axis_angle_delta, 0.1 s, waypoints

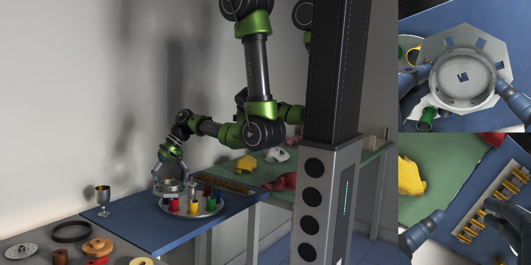R 413 -277 1003, 0 0 -100, -65 76 0, 47, tips 0 -33 146, 12 31 147, -12 31 147. L 366 249 949, 0 1 -100, 40 92 1, 72, tips 0 43 145, 12 -45 146, -12 -45 147. Base. Camera -530 1118 1410, 64 -74 -21, -75 -66 1

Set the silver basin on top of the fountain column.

right position: 0.0 0.0 -0.1; rotation: 0.26 -0.56 0.79 0.4; gripper: 4.7; thumb: 0.0 0.0 0.0; index: 0.0 0.0 0.0; middle: 0.0 0.0 0.0
left position: 2.9 -12.0 2.4; rotation: -0.79 0.62 -0.03 0.4; gripper: 5.7; thumb: 0.0 -2.3 -0.4; index: 0.0 2.0 -0.2; middle: 0.0 1.9 -0.2
base: 0.0 0.0 0.0
